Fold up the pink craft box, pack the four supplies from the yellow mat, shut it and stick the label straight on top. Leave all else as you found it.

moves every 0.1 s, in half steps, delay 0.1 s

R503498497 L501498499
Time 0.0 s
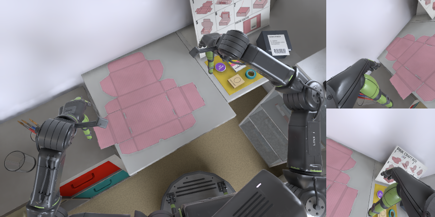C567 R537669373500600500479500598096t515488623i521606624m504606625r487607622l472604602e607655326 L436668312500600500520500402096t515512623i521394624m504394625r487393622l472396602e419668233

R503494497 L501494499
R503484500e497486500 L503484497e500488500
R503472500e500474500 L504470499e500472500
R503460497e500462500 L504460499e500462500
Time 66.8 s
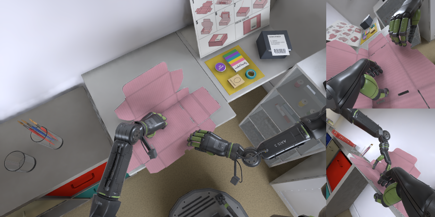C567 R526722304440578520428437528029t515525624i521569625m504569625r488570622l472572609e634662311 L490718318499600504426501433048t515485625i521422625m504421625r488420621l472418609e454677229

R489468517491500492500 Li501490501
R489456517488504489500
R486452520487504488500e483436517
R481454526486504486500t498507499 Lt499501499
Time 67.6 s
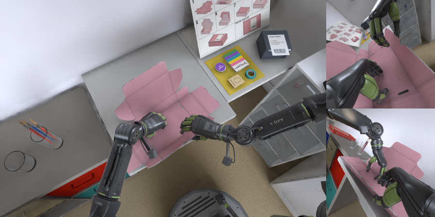C567 R519708313456589505420458542034t515520625i521569625m504569625r488570622l472572609e625639317 L490718318499600505426503432049t515485624i521421626m504421625r488420621l472418609e454677229

R470494546483506486500t499511498
R470504546481506488500t499511498
R471510542483508489500 Lt500502501i502490500
R477516536487506490500t499510498
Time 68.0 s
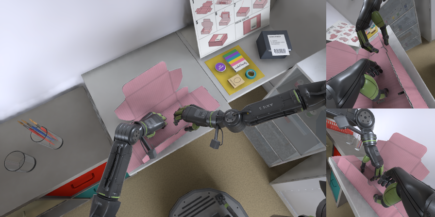C567 R514708321464593495418471549031t515523625i521569625m504569625r488570622l472572609e616631318 L490718318499600505426502432049t515485624i521421626m504421625r488420621l472418609e454677229

R483512526493504493500t499510498
R492506514t499511498
R499502507500502500500 Li501493500
hold
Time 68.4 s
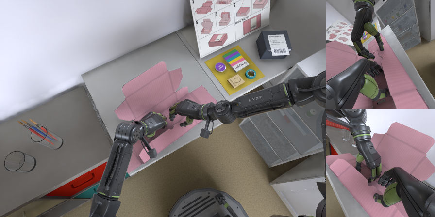C567 R511710325469594489418479554029t515524624i521569625m504569625r488570622l472572609e608627318 L490718318498600504426501432050t515485625i522418625m504421625r488420621l472418609e454677229

R503500497504500501500 Lt501503500i501494500
R511494486510498504500e523508500
R519490474513500507500t498507498 Lt501503500i500495500
R526490464513506507500t499504499 Li500495501
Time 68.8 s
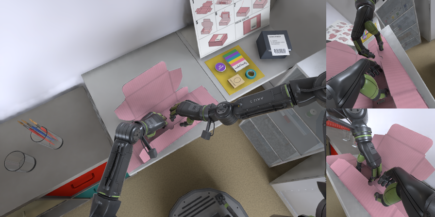C567 R512709324467594492418476553025t515529624i521569625m504569625r488570622l472572609e611628318 L490718318498600504426501433050t515485624i522419625m504421625r488420621l472418609e454677230

R529498461510516501500t499501499
R528506463504528496500t500499500e514532503 Li500496501
R526510464500536494500t500495501i500496500m500495500r500495500l500495500e499536504
R526514467500538494500t501494502e480522506
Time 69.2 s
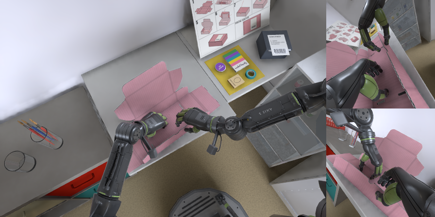C567 R518709316466594504428472563022t514531623i521569625m504569625r488570622l472572609e617635318 L490718318499600504426502433051t514486624i521419625m504421625r488420621l472418609e454677229

R519508474500528494500i500496500m500495500r500494500l500495500e476510505
Ri500496500m500495500r500494500l500495500
Ri500496500m500495500r500495500l500495500 Lt502502500
R501500501i500496500m500495500r500494500l500494500 L498522493i500496500
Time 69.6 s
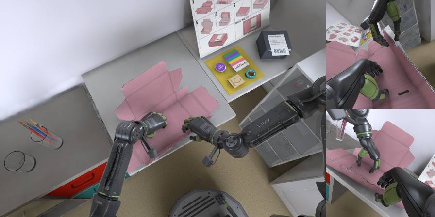C567 R521710312470595509438474574023t515526624i521564625m504564625r488564622l472566609e613637319 L490718318499600504426502433051t514486624i521420625m504421625r488420621l472418609e454677229

Ri500496500m500495500r500494500l500494500
R500500500500502500500i500496500m500495500r500494500l500494500 Li500497501
Ri500495500m500495500r500494500l500494500 Lt502502501
Ri500495500m500495500r500495500l500494500
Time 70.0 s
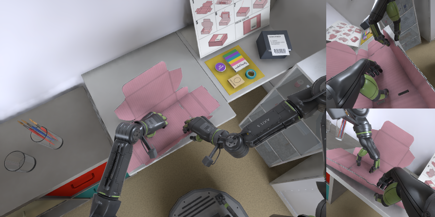C567 R522710312470595509439474575017t515526625i521559625m504557625r488556622l472559609e613637319 L490718318499600504426502433051t514486624i521420625m504421625r488420621l472418609e454677229

Ri500495500m500495500 Lt502501501i501497501
Ri500495500
Rt500505500i500499500m500499500
Rt501511498i500497499m500498499 Lt502501500
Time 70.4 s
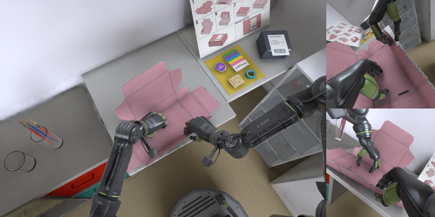C567 R522710312470595509439474575011t515526625i521553626m504552626r488552622l472553610e613637319 L490718318499600504426502433051t515486625i521420626m504421625r488420621l472418609e454677229

Rt501517496i500494497m500496498
Rt502519494i499491496m500494497
Rr500495500l501496500 L498516493i500498500
Rt501513496 L498506493t502500500
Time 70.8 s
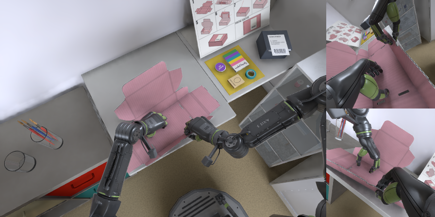C567 R521710312470595509439474575000t516536623i521550624m504550625r488551622l472553609e613637319 L490718318499600504426502433051t515486625i521420626m504421625r488420621l472418609e454677229

R501498496i500493498m500494498 L500494492
R504498493r500496498 L503486489t500499500
R510498481500504500500t501514496 L510482484500502503500t499499500i500501500
R515498467500506500500 L519488477t498499500i500502500
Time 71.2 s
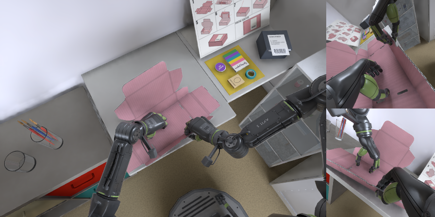C567 R522710312470595509439474575000t515535623i521549624m503550625r487549623l473549610e613637319 L490717317498600503426500433052t517486625i521418626m504421625r488420621l472418609e453677229

R518498456500508500500 L523494470500504500500
R518498456500510500500e480508503 L523498470
R516500457500508500500 L522498471500502500500e491500489
R519500457501508499500 L523500470499504499500
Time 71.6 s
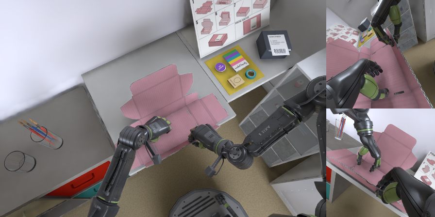C567 R525710304470595510444474578000t515536624i521550625m503549625r487547622l473549609e611639319 L494716312497600503425500434050t515485625i521420626m504421625r488420621l472418609e451677226

R519500457501508499500 L522500471
R516498460500508500500 L522502474500502500500
R512498470500506500500 L517506480500502500500
L508514489
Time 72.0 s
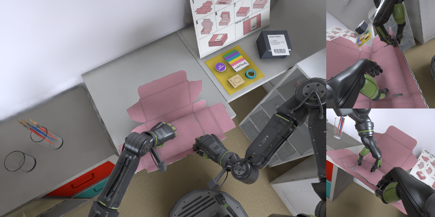C567 R529710296471595513448473581000t516536624i521550625m503549625r487547622l473549609e606643320 L499716306498600503423500436050t515485625i521420626m504421625r488420621l472418609e450678223

L503518497
R501498499 L501520499
R501498499 L500524497
Rt500514494i499492496m501495497r501499500
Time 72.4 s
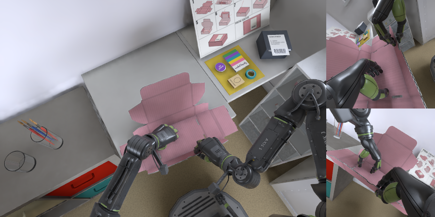C567 R530710294471595513449473582000t516536624i521550625m503549625r487547622l473549609e605644320 L501718305499600504423501436049t515486625i521422625m504421625r488420621l472418609e450680222

Li500498500
hold
Li500497500
R501498501499498499500e501486501 L497522494497498503500
R503498503496496499500e511482500 L498520493499496501500
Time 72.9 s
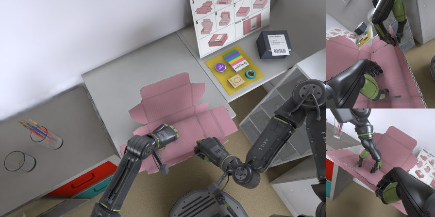C567 R530710294471595513449473582000t516536623i520550624m504549625r488547622l473549609e605644320 L501718305499600503423501436049t515486624i521422625m504421625r488420621l472418609e450680223

R506498506494494497500e525486500 L500518492499492501500t501500500i500497501
R507498507494492497500e530486498 L500516492499490501500
R509498508494492497500 L500516492499492501500i500497501
R510500507494492497500 L503518491497492503500t503501500
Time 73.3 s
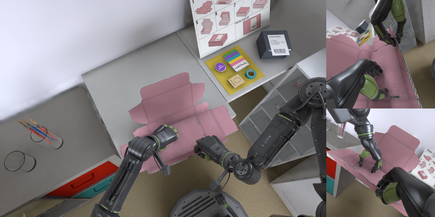C567 R530710295472596509445477580000t516536623i520550625m504548625r488546622l473549609e608641319 L501718304499600504426501433049t513485624i521421625m504421625r488420621l472418609e450680221

R510500507494490497500 L503520491497490503500
R509500508494492497500t498513496r500501500 L501522490497490503500t503502500
R507500507496494496500m501496498r500499499 L500522492497492503500i499499500
Lt504503500
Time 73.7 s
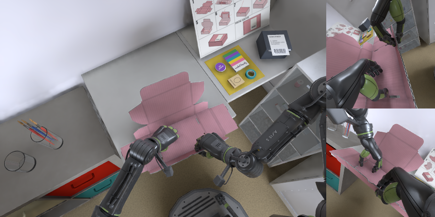C567 R531710296473596503439481577000t516536623i520551625m504548625r488546622l473549609e614638319 L501718304499600504431502428049t514484624i521419625m504421625r488420621l472418609e450680220

Li499501500
Lt505503501
Lt505503501
R500498500500500500500 Li500502501
hold
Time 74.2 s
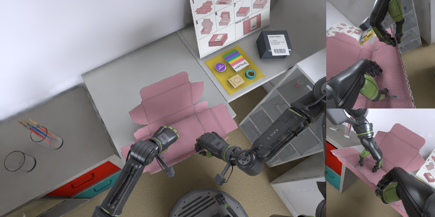C567 R531710296474597502438482576000t516536624i520551625m504549625r488546621l473549609e615637319 L502718304498600504431502427050t514485624i521419625m504421625r488420621l472418609e450681220

Lt505503501i500502501
R503500500 Li500502500
R500498500
Lt503502501
Li499503500
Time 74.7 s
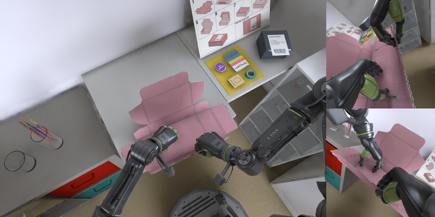C567 R531710296474597502438482576000t516536624i520551625m504548625r488546621l473549609e615637319 L502718304498600504432502427051t516486624i521420625m504421625r488420621l472418609e450680220

hold
Rt498509497i500494498m500498499 Lt502502500
Rt499503499i500498499m500499499
Rt500499500i500501500m500501500r500501500l500501500 Lt502501500i500503500
Rt500497500i500503500m500503500r500504500l500504500
Rt500495500i500507500m500507500r500507500l500506500 Li500504500
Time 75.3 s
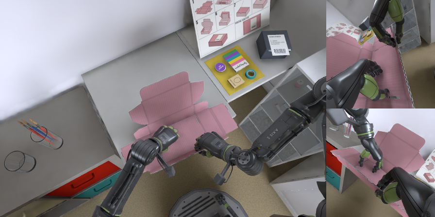C567 R531710296474597502438482576001t516535624i520552625m504550625r488546621l473549609e615637319 L502718304498600504431501427051t516486624i521420625m504421625r488420621l472418609e450680220

Rt499481500i500524501m500523501r499521501l500526500
Ri500521500m500519500r500525501
Rt499490500i500514500m500515500
Rm500507500r500511500l500507499
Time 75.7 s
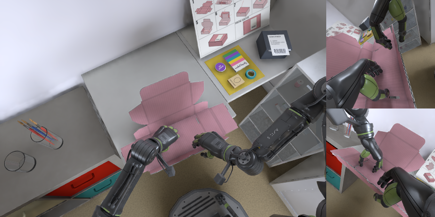C567 R531710296474597502438482576033t516521624i520571626m504567626r487564622l472570610e615637319 L502718304498600504432501427051t516487625i521420625m504421625r488420621l472418609e450680220

Rm500504500 Lt501500500
hold
hold
Lt501499500i500504500
Li501505500
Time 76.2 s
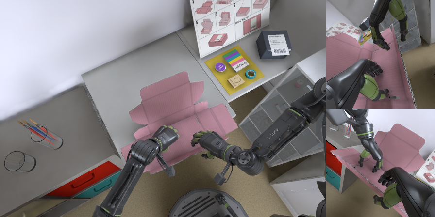C567 R531710296474597502438482576040t515519624i520574625m504574625r487575622l472577609e615637319 L502718304498600504432502427051t515487624i521420625m504421625r488420621l472418609e450680220

R501494501499504499500i501500500
R509470514489514495500
R520450528481522490500
R533458549481516493500e568454479
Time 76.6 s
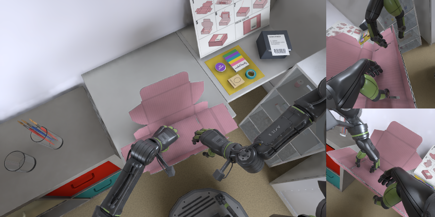C567 R533706298477597498443488581040t515519624i521574625m504574625r487575622l472577609e616635318 L502718304498600504432502427051t516487624i521420625m504421625r488420621l472418609e450680220

R545476568486508497500e597474471
R557488582489500503500e614506460 Lt500498500i500506500
R561496589492494506500e615526453
R563500594493494504500e598530453 Lt500498501
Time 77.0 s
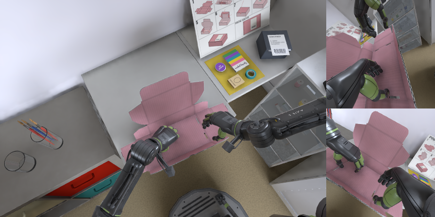C567 R543701314477597489447497584040t515519624i521574625m504574625r487575622l472577609e636630312 L502718304498600504432502427051t516487624i521420625m504421625r488420621l472418609e450681220

R560502594493494502500e564524462
R543508591487498499500e528516483 Lt500497501i500506500
R524518590479506493500e485504510
R497530584469514484500
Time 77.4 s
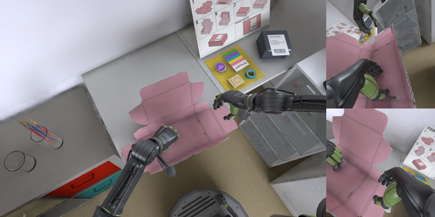C567 R555704337478595477446507584040t515519624i521574625m504574625r487575622l472577609e649635306 L502718304498600504432501427051t515486625i521420626m504421625r488420621l472418609e450680220

R473538574463520478500 Lt500497500
R457538545469518481500
R452530515481512488500 Lt500497499
R459520488
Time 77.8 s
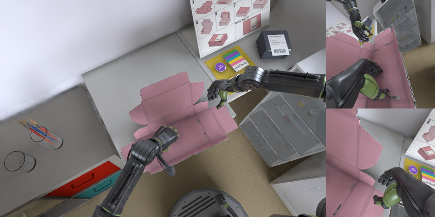C567 R549711347486590459458532585040t515519624i521574625m504574625r487575622l472577609e634634314 L502718304498600504432501427051t515486625i521420626m504421625r488420621l472418609e450680220

R470510468503502500500
R491500455510500501500
R503492448514500503500 Lt499496500
R506492442518500504500
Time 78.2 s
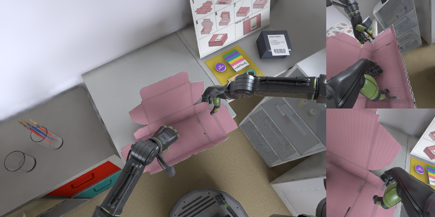C567 R544713340486591462459529586040t515519624i521574625m504574625r487575622l472577609e629634316 L502718304498600504432502427051t515487624i521421626m504421625r488420621l472418609e450680220

R499492441523498505500e530506490 Lt499495500
R488494444526498505500i500499500
R478498448527498504500
R468504455528498505500
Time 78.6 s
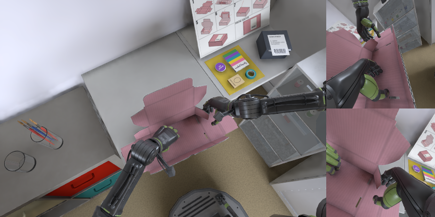C567 R543712327482597481457509590041t515519624i521576625m504574625r487575622l472577609e634635314 L502718304498600504432502427051t515487624i521421626m504421625r488420621l472418609e450681220

R461508465527500507500
R454510475526500505500 Li501506499
R452514487526500505500i500498500 Lt500494499
R452518498527500507500e442530514 Le501506496
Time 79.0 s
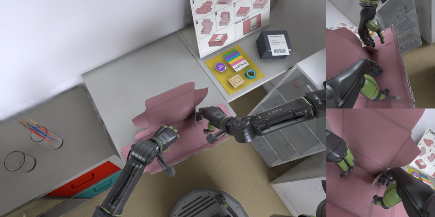C567 R534714323478597501458489590040t515519624i521574625m504574625r487575622l472577609e624642317 L502718304498600504432502427050t515486624i521421625m504421625r488420621l472418609e450681220

R455518506524500507500 Lt500495500
R465514508518500504500
R479508507511500503500 Li500506500
R490502504i500501500
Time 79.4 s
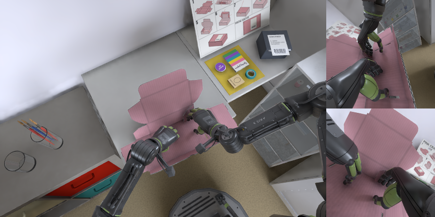C567 R526717324474596514458476588039t515519624i521573625m504573625r487575622l472577609e616646319 L502718304498600504432501427049t515485624i521421625m504421625r488420621l472418609e450680220

R497502500503500500500
hold
hold
Rt501501501i500501500
R501504501499500499500i500502500 Li500506500
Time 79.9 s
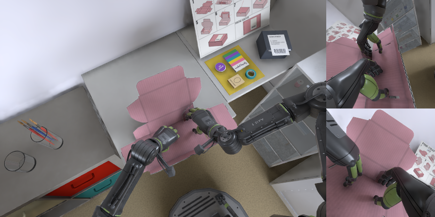C567 R525717324474595516459474587039t514519624i521573625m504574625r487575622l472577609e615647319 L502718304498600504432501427049t515485624i521421625m504421625r488420621l472418609e450680220

R504502501496500499500t502501501
R514498500491498497500
R542486494476490491500t501499500 Lt500497500
R572474492463482487500e589438480 Li500506500e501506496
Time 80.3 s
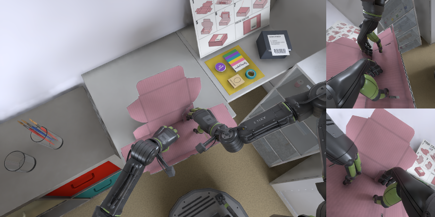C567 R528717324476597510456480588039t516520625i521575625m504574625r487575622l472577609e616646319 L502718304498600504432502427049t515485624i521421625m504421625r488420621l472418609e450680220

R590476498467476491500e611442465
R599484504479474499500t499500499i500499500e628482448
R598490502494476509500t499500500e630512434
R586494494507478515500e620530424
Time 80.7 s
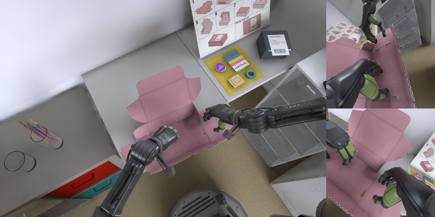C567 R548713324480597487441499581040t515519624i521575625m504574625r487575622l472577609e640637311 L502718304498600504432502427049t515485624i521421625m504421625r488420621l472418609e450680220

R562496473519482521500e600542422 Le501506496
R540498458526488525500e581542422
R526498453527492524500e560532435 Li500504500e503506497
R510500452524492521500e536520454
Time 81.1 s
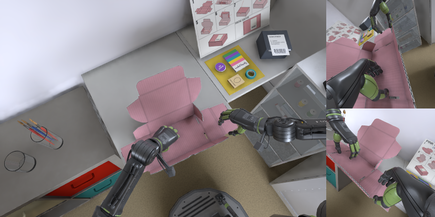C567 R561712318465594499434476571040t515519625i521574625m504574625r487575622l472577609e663645295 L502718304498600504432502427049t515486624i521422625m504421625r488420621l472418609e450680220

R498500456523494519500e518512476
R477502469516498512500e494518506
R459502485506502503500
R454500511498508493500
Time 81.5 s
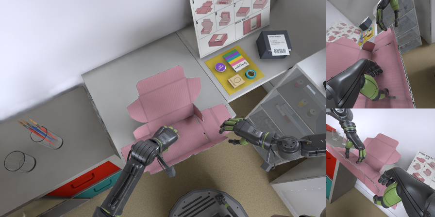C567 R558712310455589510436460565040t515519625i521574625m504574625r487575622l472577609e667649290 L502718304498600504432502427049t514485624i521421625m504421625r488420621l472418609e450680220

R461496532497516486500 Lt501497501i501504501
R464490540493524485500 Lt501498501
R461486537486528486500
R454488528483528486500e425496558 Li501503500
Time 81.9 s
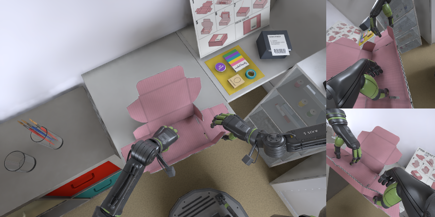C567 R549711317466593511444471578041t514518625i521574625m504574625r487575622l472577609e653653303 L502718304498600504432502427049t515485625i521422626m504421625r488420621l472418609e450680220

R449490518480528486500t501502499
R463492509487520490500t502502499 Lt501498499
R483496503496508496500 Li500502499
Rt503503500 Lt500498499
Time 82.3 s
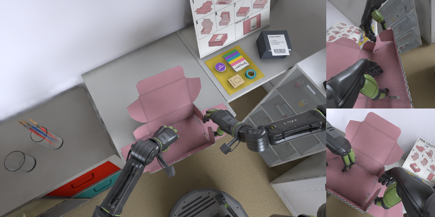C567 R542710320474596505454483587041t514517624i521574625m504574625r487575622l472577609e641652311 L502718304498600504432502427049t515485625i522422626m504421625r488420621l472418609e450680220

hold
Rt502504500 Lt500498500i500502500
R480500495493504496500t502504500
R460504489484508493500
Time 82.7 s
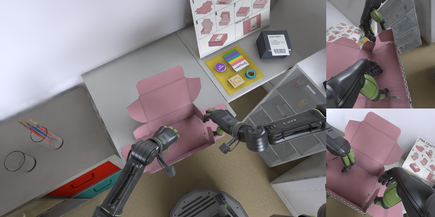C567 R541710319475597504455485588040t515519624i521574625m504574625r487575622l472577609e638652312 L502718304498600504432501427049t515485624i521421625m504421625r488420621l472418609e450680220

R453508480481506490500
R458512471480504489500
R468516464480502489500
R478520459481500490500e456504511 Lt500499501i500502501
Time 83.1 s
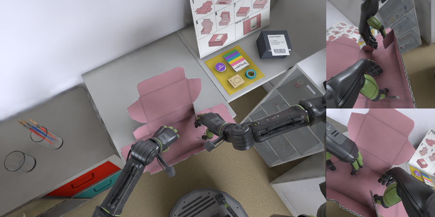C567 R534712314481598492457499590037t515522624i521574625m504574625r487575622l472577609e628653315 L502718304498600504432502427049t515485624i521421625m504421625r488420621l472418609e450680220

R487516471486500495500t501499500e472500506
Rt501498500
R499500499t500497500
hold
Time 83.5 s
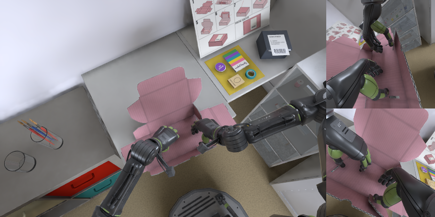C567 R531715309485598484458508590037t516522624i521574625m504574625r487575622l472577609e622653317 L502718304498600504432502427049t515485625i521421626m504421625r488420621l472418609e450680220

Rt500497500
Rt500497500
Li500501500
R500498500t499497501 Lt500500499
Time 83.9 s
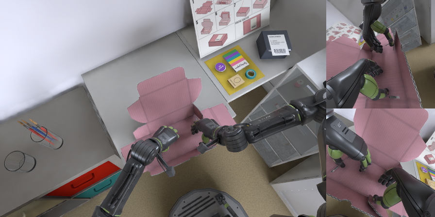C567 R531715309485598484458508590039t516520624i521574625m504574625r487575622l472577609e622653317 L502718304498600504432502427049t515485625i521421626m504421625r488420621l472418609e450680220

R501484504
R503464511
R506442520
R508428527
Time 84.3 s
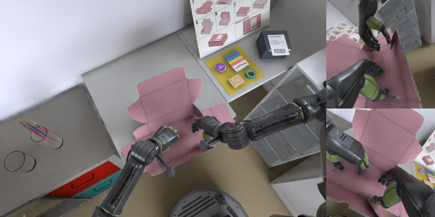C567 R532710311485598484458508590041t515518625i521574625m504574625r487575622l472577609e623651317 L502718304499600504432502427049t515486624i521421625m504421625r488420621l472418609e450680220

R505446518t500501499
R502478507 Lt501500501
hold
R499498499t500501500 Li501500500
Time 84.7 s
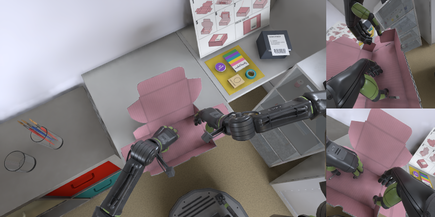C567 R533701315485598484458508590040t515519624i521574625m504574625r487575622l472577609e626646317 L502718304498600504432502427049t515485624i521421625m504421625r488420621l472418609e450680220

hold
hold
hold
hold
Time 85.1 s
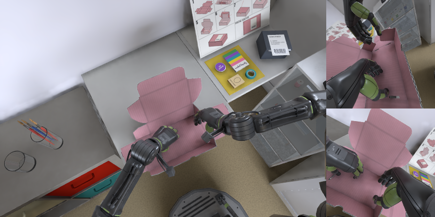C567 R533701314485598484458508590040t515519624i521574625m504574625r487575622l472577609e626646317 L502718304498600504432501427049t515485624i521421625m504421625r488420621l472418609e450680220

R517498503500474503500t500492500i500508500m500508500r500507500l500507500 Li500501500
R534498508502446507500e577492472 Lt500501500
R544498509500436508500e586486466
R544498506500438508500i500502500l500502500 Lt500502500
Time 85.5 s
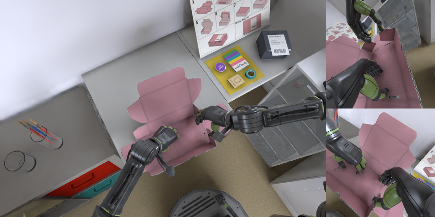C567 R538701315487597481436506576053t515513624i521581625m504581625r487581622l472583609e634645314 L502718304498600504432501427049t515485624i521421625m504421625r488420621l472418609e450680220

R543500505502442510500r500501500 Li499500501
R541500506503444514500 Lt500501501
R544508503502454521500
R547514501501466528500
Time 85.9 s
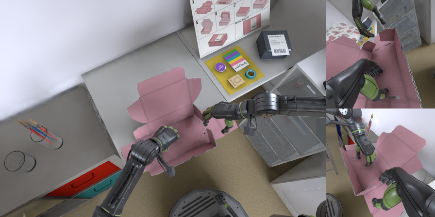C567 R549702317485596476408496539055t515511624i521582625m504582625r487582622l472584609e652645305 L502718304498600504432502427049t515485625i521421625m504421625r488420621l472418609e450680220

R547518498499474533500
R545522496499482535500
R542524496498486537500e539528457 Lt501502500
R541522498498488534500e530528463
